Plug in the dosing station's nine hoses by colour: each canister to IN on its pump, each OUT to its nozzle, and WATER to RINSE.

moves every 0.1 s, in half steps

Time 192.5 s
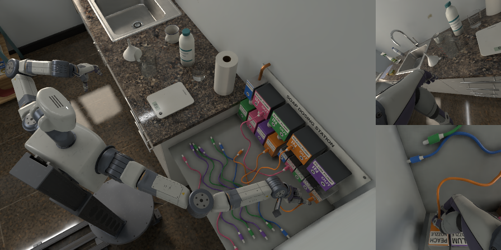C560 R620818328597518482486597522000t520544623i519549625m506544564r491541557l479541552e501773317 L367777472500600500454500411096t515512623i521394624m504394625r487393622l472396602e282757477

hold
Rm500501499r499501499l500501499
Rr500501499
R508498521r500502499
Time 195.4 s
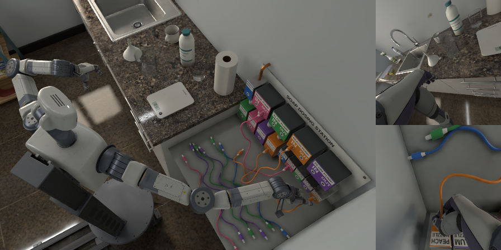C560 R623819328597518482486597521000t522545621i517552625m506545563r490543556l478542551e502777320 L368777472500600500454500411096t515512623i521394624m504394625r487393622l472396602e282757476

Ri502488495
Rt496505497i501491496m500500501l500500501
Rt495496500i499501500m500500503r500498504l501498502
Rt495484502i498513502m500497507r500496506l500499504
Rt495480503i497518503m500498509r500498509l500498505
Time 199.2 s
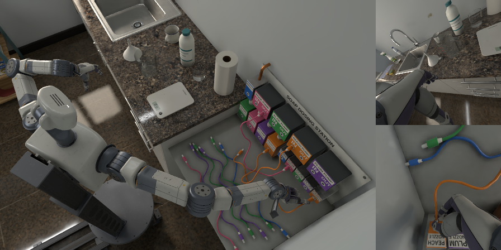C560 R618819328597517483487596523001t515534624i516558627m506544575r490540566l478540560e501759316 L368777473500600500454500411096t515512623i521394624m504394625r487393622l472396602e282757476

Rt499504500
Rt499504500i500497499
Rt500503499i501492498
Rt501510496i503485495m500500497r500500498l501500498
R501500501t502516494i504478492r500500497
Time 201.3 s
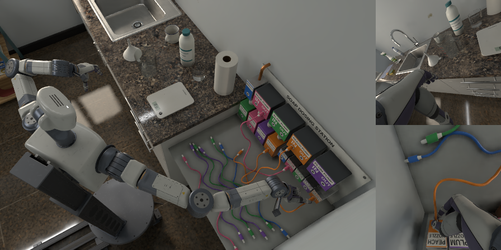C560 R620819329597518483486596522000t518536624i517553626m506545563r490542556l478542551e501772316 L368777472500600500454500411096t515512623i521394624m504394625r487393622l472396602e282757476

R491496498
hold
hold
R496498502
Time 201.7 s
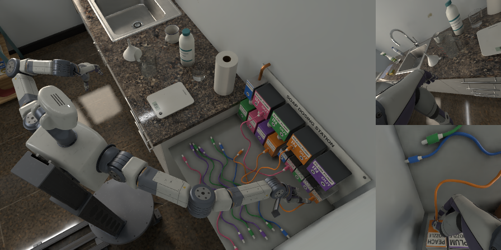C560 R620819329597517483487596523000t516536624i516553626m506545563r490542556l478542551e501763316 L368777473500600500454500411096t515512623i521394624m504394625r487393622l472396602e282757476

hold
hold
hold
hold
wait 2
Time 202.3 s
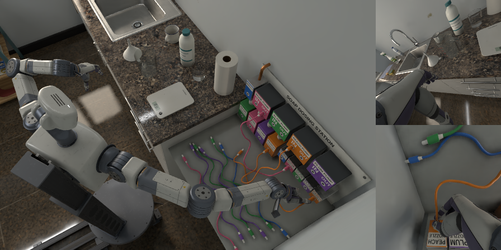C560 R619819329597517483487596523000t515536624i516553626m506545563r490542556l478542551e501762316 L368777473500600500454500411096t515512623i521394624m504394625r487393622l472396602e282757476

Re500504497
hold
hold
hold
R497496500
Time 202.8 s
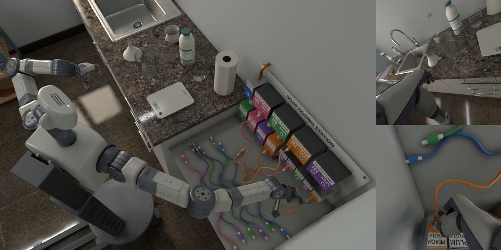C560 R619819329597517483487596523000t515536624i516553626m506545563r490542556l478542551e501763315 L368777473500600500454500411096t515512623i521394624m504394625r487393622l472396602e282757476

hold
hold
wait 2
Rt502516495i503481493r500501500l500500501
R496498502t501506497i501493497m500499504r500500503l501498502
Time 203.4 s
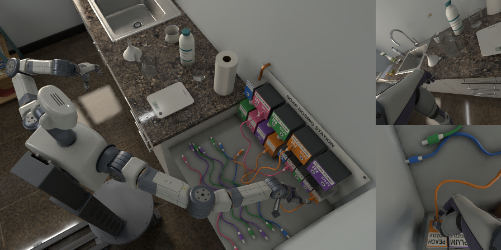C560 R620819329597517483487596523000t515537624i517553626m506545563r490542556l478542551e501764315 L368777473500600500454500411096t515512623i521394624m504394625r487393622l472396602e282757476

Rt501494500i499509500m500499509r500498508l500499504
R496500502t500489500i496516499m500500508r500498506l500498505
Rt500487501i497517499m500500506l500499504
Rt500492500i498511499r500500502l500500502
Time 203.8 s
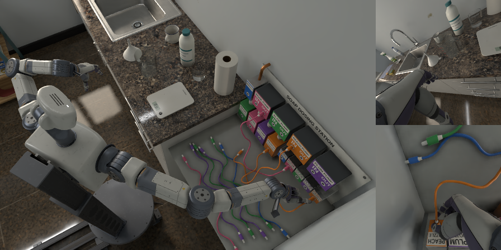C560 R619819329597517483487596523008t515530624i516562625m506544571r490540563l478540555e501764315 L368777473500600500454500411096t515512623i521394624m504394625r487393622l472396602e282757476

Rt500497500i499503500m500500502r500500502l501500502
Rm500500502
R496496504500500497500r500500502l501500502
R485492508498502496500i500499500
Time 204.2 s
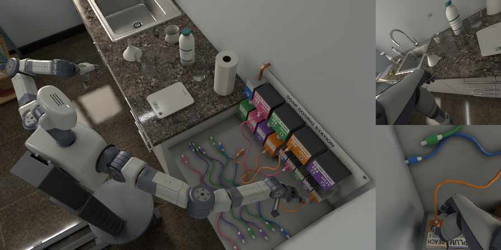C560 R619819329597517483487596523017t515525624i515569625m507544574r490540565l478539558e501762316 L368777473500600500454500411096t515512623i521394624m504394625r487393622l472396602e282757476

R478486507497504492500l500500501e503404530
R475484501495506488500e500414533
R476482500493508483500l500499501e497432527
R476482500493510481500e492458506
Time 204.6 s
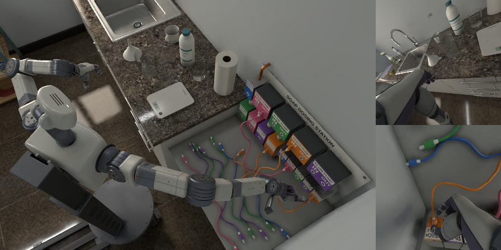C560 R614815330598508479496598519016t515525624i515569625m507544574r490540566l478539559e502745321 L368777473500600500454500411096t515512623i521394624m504394625r487393622l472396602e282757476

R477478501494512476500
R479474500493512472500
R482470500490514467500
R483466498487518464500
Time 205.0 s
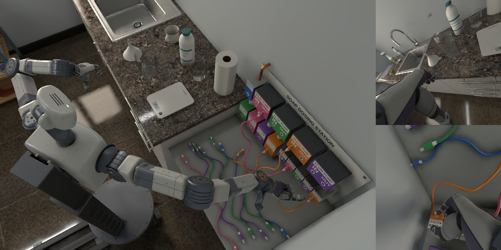C560 R610809330595488471516598513016t515525624i515569625m507544574r490540566l478539560e500743318 L368777473500600500454500411096t515512623i521394624m504394625r487393622l472396602e282757476

R486466498485522465500
R491466495484528470500
R498474493484532475500
R508478491483536483500
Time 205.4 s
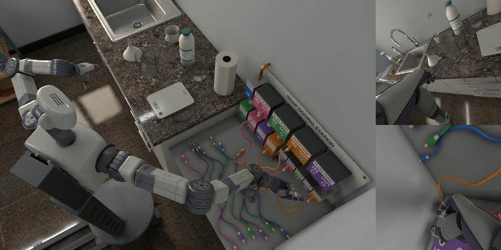C560 R607802329584465457537593497016t515525624i515569625m507544574r490540566l478539560e501752316 L368777473500600500454500411096t515512623i521394624m504394625r487393622l472396602e282757476

R512482484485538487500
R511486475485540489500
R510490482485536492500
R508490494485532492500
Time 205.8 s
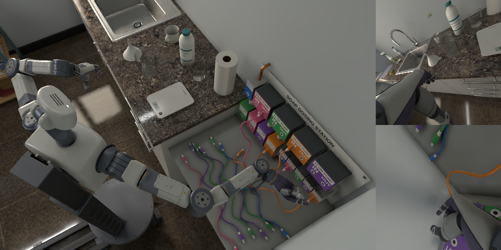C560 R609798324567455441540589478016t515525624i515569625m507544574r490540566l478539560e501782320 L368777473500600500454500411096t515512623i521394624m504394625r487393622l472396602e282757476

R506492500490522493500
hold
hold
hold
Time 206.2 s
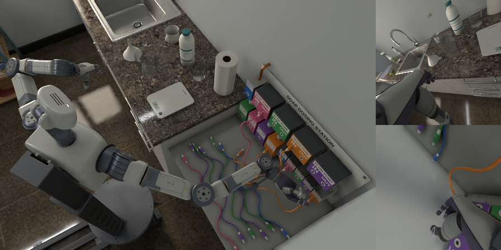C560 R609797324560450437540586470016t515525624i515569625m507544574r490540566l478539560e502787328 L368777473500600500454500411096t515512623i521394624m504394625r487393622l472396602e282757476

hold
hold
Re497514506
Re495526509
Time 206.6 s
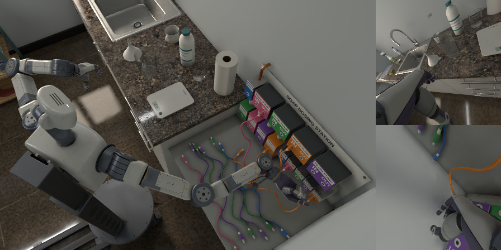C560 R609796324560450438541586470016t515525624i515569625m507544574r490540566l478539560e501788328 L368777473500600500454500411096t515512623i521394624m504394625r487393622l472396602e282757476

Re492534512
Re492532515
Re492532517
Re493532520
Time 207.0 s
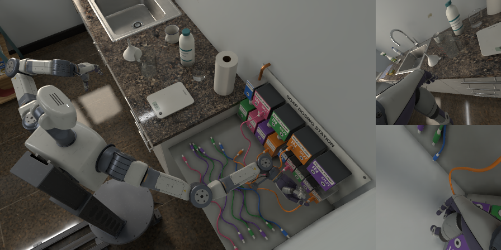C560 R609796324560450437540586470016t515525624i515569625m507544574r490540566l478539560e500795331 L368777473500600500454500411096t515512623i521394624m504394625r487393622l472396602e282757476

Re491532522
hold
R500500500500502500500
R500498500
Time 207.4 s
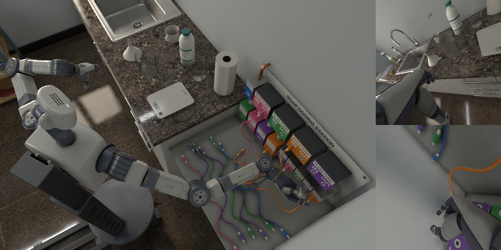C560 R609797324560450437540586470016t515525624i515569625m507544574r490540566l478539560e498799334 L368777473500600500454500411096t515512623i521394624m504394625r487393622l472396602e282757476

hold
hold
R490506499507490498500
R479512500517480499500e472524435
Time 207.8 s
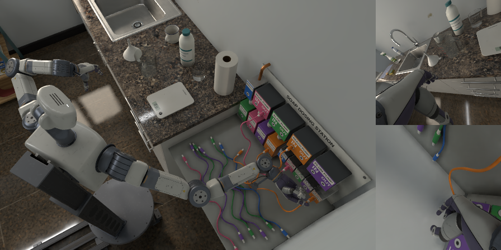C560 R609797324561451438541587472016t515525624i515569625m507544574r490540566l478539560e498799332 L368777473500600500454500411096t515512623i521394624m504394625r487393622l472396602e282757476

R464518498524470503500e451542416
R454518491527466506500e436552419
R444520488532462510500e424552416
R431524487535460515500
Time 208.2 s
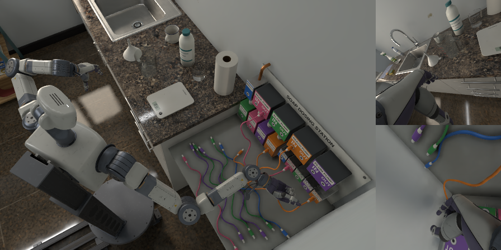C560 R601802323576465446541591499016t515525624i515569625m507544574r490540566l478539560e486809315 L368777473500600500454500411096t515512623i521394624m504394625r487393622l472396602e282757476

R422526492535460521500
R415528496535460526500
R413532508534462531500e426512436
R407536517534464533500e432504442
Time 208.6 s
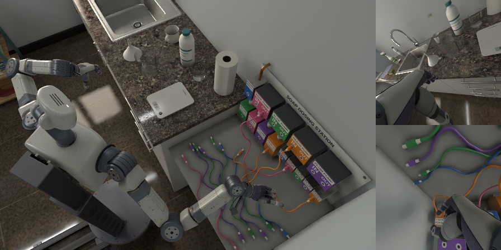C560 R584808324593491464521593531016t515525624i515569625m507544574r490540566l478539560e468815301 L368777473500600500454500411096t515512623i521394624m504394625r487393622l472396602e282757476

R405538528535466536500e438506455
R403540537535468539500e446512470
R402540547536468540500 L500500500
R403540555538470542500
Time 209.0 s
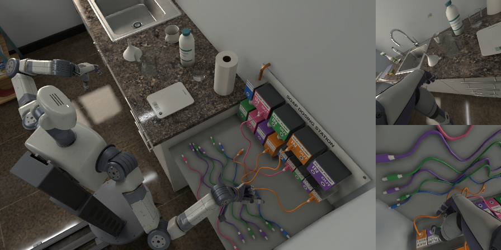C560 R567816330597518485493585552016t515525624i515569625m507544574r490540566l478539560e456816293 L368777473500600500454500411096t515512623i521394624m504394625r487393622l472396602e282757476

R404536565536472543500
R405532573536474543500
R410528580536476543500
R412526590538476545500e491526525
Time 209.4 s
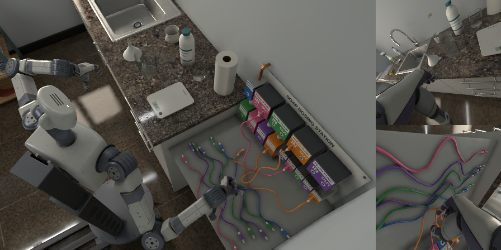C560 R545824347587547514457559568016t515525624i515569625m507544574r490540566l478539560e451819293 L368777473500600500454500411096t515512623i521394624m504394625r487393622l472396602e282757476

R421520598541478544500
R425514605541480544500
R435508611541480544500
R444504619542482546500
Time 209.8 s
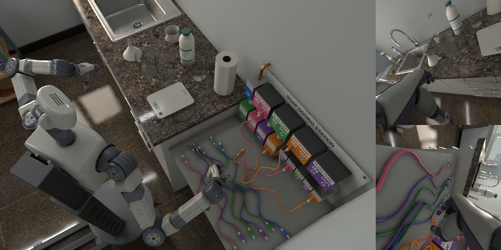C560 R529827368567562541435523572016t515525624i515569625m507544574r490540566l478539560e451825300 L368777473500600500454500411096t515512623i521394624m504394625r487393622l472396602e282757476

R485518610533486535500
R543542590520492520500
R588544576
R609528570
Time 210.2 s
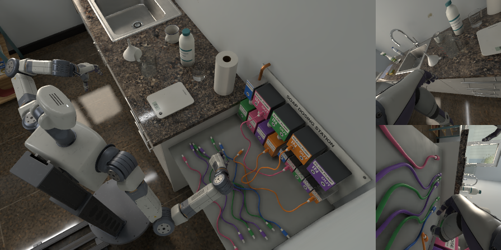C560 R532832386554564555428500569016t515525624i515569625m507544574r490540566l478539560e462827311 L368777473500600500454500411096t515512623i521394624m504394625r487393622l472396602e282757476

R604510561
R586502550
R557500532
R528500514
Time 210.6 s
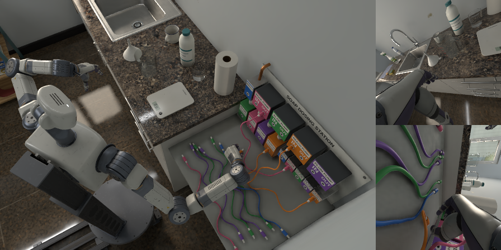C560 R552834398553564555428500569016t515525624i515569625m507544574r490540566l478539560e477822322 L368777473500600500454500411096t515512623i521394624m504394625r487393622l472396602e282757476

hold
R500500500500500500500
hold
hold
hold
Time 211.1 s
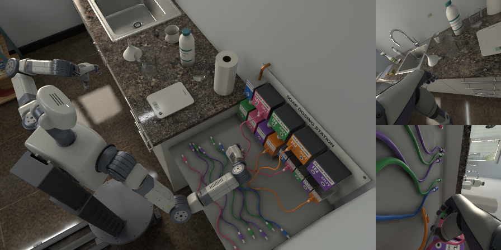C560 R553834398553564555428500569016t515525624i515569625m507544574r490540566l478539560e478821322 L368777473500600500454500411096t515512623i521394624m504394625r487393622l472396602e282757476

hold
hold
R499500499
hold
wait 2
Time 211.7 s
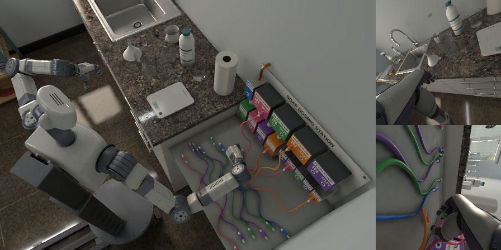C560 R553834398553564555428500569016t515525624i515569625m507544574r490540566l478539560e477821322 L368777473500600500454500411096t515512623i521394624m504394625r487393622l472396602e282757476

R500514500496506504500
R500526500492510509500
R500532500
R500528500
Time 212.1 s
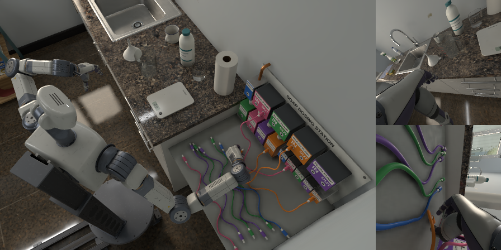C560 R553839398553568551431500572016t515525624i515569625m507544574r490540566l478539560e477822322 L368777473500600500454500411096t515512623i521394624m504394625r487393622l472396602e282757476

R500522500
R500514500
hold
hold
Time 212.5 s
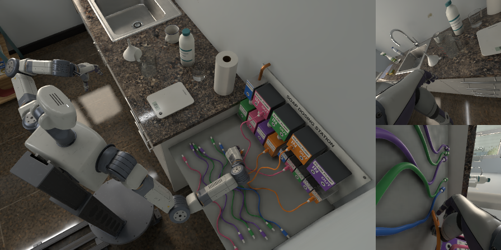C560 R553842398553568551431500572016t515525624i515569625m507544574r490540566l478539560e476823322 L368777473500600500454500411096t515512623i521394624m504394625r487393622l472396602e282757476

hold
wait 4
Re496510513
Re491524535
Re486530552
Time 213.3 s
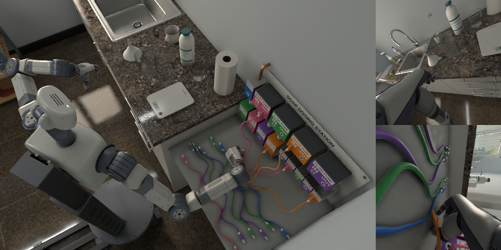C560 R553841398553568551431500572016t515525624i515569625m507544574r490540566l478539560e475825325 L368777473500600500454500411096t515512623i521394624m504394625r487393622l472396602e282757476

Re486528557
Re489522549
R500502500
hold
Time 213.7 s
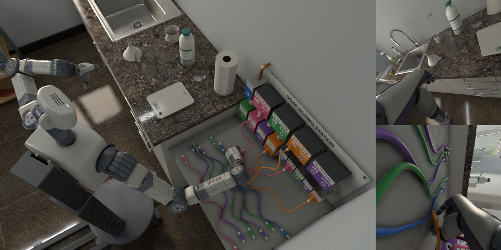C560 R553842398553568551431499572016t515525624i515569625m507544574r490540566l478539560e473829335 L368777473500600500454500411096t515512623i521394624m504394625r487393622l472396602e282757476

hold
hold
R503502500500496497500t500505500i500495500
R504504498501492496500
R504504498i500495500
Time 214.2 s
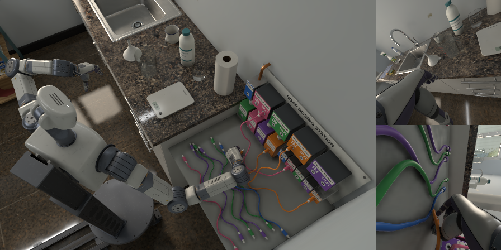C560 R553842398553567552429501570012t515528624i515566625m507544574r490540566l478539560e474829334 L368777473500600500454500411096t515512623i521394624m504394625r487393622l472396602e282757476

Rt501504500i501495500
Ri501494500
Rt500504500i501493500
Rt500504500i501493499
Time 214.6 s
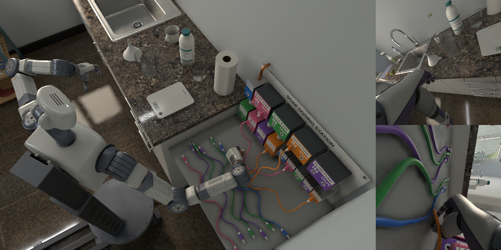C560 R553842398552567553428501570006t515532624i515563626m507544574r490540566l478539560e474829334 L368777473500600500454500411096t515512623i521394624m504394625r487393622l472396602e282757476

Rt500504500i501492499
Rt500501500i501495499
R501502499t501510497i502486496m500500498r500500499l501501499
R499482499t502520493i504476491m500500497r500500497l501500497
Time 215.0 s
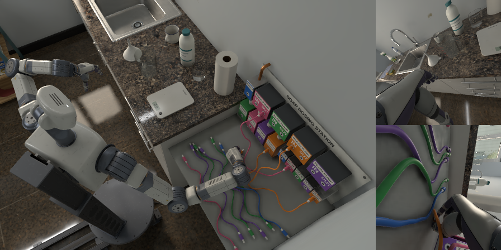C560 R553842398552566553428501570004t515533625i515561626m507544574r490540566l478539560e474829334 L368777473500600500454500411096t515512623i521394624m504394625r487393622l472396602e282757476

R494458495t503526489i506471487
R476442479t502519493i504479492m500500497r500500497l501500497
R457442461t501512496i502486495m500500497r500500497l501501497
R446446446m500500497
